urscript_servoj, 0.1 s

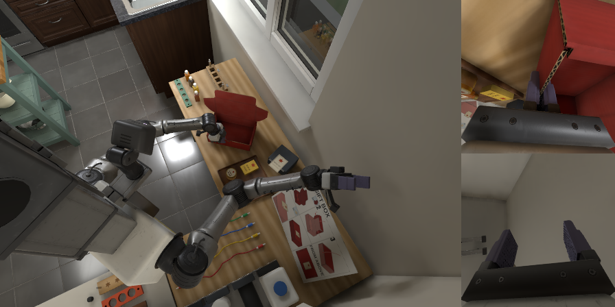R joints 57 -10 44 94 1 24 -124, 541 -538 541, 5 -69 72, 65 -52 -55, 74. L joints 59 22 -72 73 70 -68 -25, 612 76 58, 12 -32 -94, 94 34 0, 3. Torso joints 417. Base. Camera 114 -374 1333, 33 26 -91, 57 -82 -3
servoj([0.9879, -0.1662, 0.7750, 1.6371, 0.0188, 0.4144, -2.1620]) # right
rq_move(54) # right
servoj([1.0262, 0.3881, -1.2561, 1.2686, 1.2136, -1.1862, -0.4426]) # left
rq_move(247) # left
set_torso([0.417])
set_base([0.000, 0.000, 0.0000])

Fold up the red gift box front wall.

servoj([0.9057, -0.1363, 0.6523, 1.6605, -0.0306, 0.3423, -2.1340]) # right
servoj([1.0225, 0.4516, -1.2494, 1.2936, 1.2909, -1.2110, -0.6406]) # left
rq_move(254) # left
set_base([0.000, 0.000, -0.0004])
